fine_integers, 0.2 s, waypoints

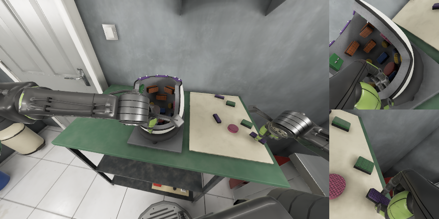R 277 -530 49, 4 1 -100, 37 -93 0, 6, tips 17 33 124, 17 63 125, 7 45 62, -10 43 56, -22 42 51. L 394 -44 143, 7 8 -99, -89 45 -3, 19, tips 15 -23 124, 24 -57 125, 6 -58 124, -10 -42 56, -22 -42 51. Base. Camera 101 -23 501, 71 -18 -68, -24 -97 0
27690,-53033,4884,-30784,-5871,-616,630,1722,3273,12380,1650,6301,12491,659,4504,6238,-987,4308,5610,-2183,4171,5092,39362,-4408,14255,-15938,25849,516,1947,1489,-2300,12413,2359,-5702,12463,638,-5792,12449,-1040,-4186,5629,-2202,-4221,5130,0,0,0

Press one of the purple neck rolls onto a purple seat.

30016,-51381,7867,-30182,-6940,14,0,1833,4651,11983,1720,4910,12078,658,4510,6234,-998,4332,5602,-2092,3994,5241,39222,-4366,14071,-16014,25913,724,538,2251,-7601,9489,1854,-3219,11162,406,-3276,10864,-1064,-4208,5618,-2137,-4147,5177,-15,-3,2
